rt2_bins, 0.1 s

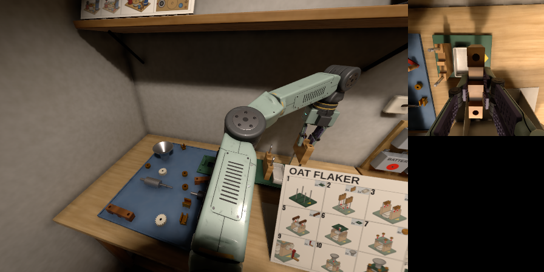R 695 -405 219, 0 0 -100, -27 -96 0, 22. Base. Camera 245 1 549, 83 1 -56, 1 -100 0

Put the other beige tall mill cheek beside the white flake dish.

0 128 128 126 128 128 128 219 128 128 128
